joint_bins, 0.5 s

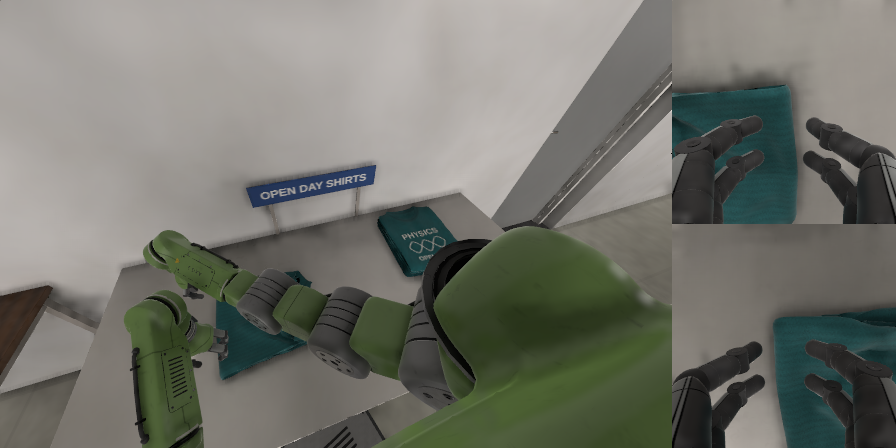R joints -30 49 12 33 140 108 -78, 636 93 921, 13 -3 -99, -29 -96 -1, 40, tips 18 -28 147, 18 28 147, -18 28 147, -18 -28 147. L joints -9 -27 69 70 121 147 23, 436 140 920, 0 0 -100, 30 95 0, 40, tips 18 28 146, 18 -28 147, -18 -28 147, -18 28 146. Torso joints 752. Base. Head -34 46. Camera 100 -44 1604, 57 -40 -72, -57 -82 0

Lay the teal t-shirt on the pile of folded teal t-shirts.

128 129 124 130 129 126 129 80 128 128 128 128 128 128 128 128 128 128 128 128 128 130 123 130 129 126 130 81 128 128 128 128 128 128 128 128 128 128 128 128 91 128 128 128 128 128
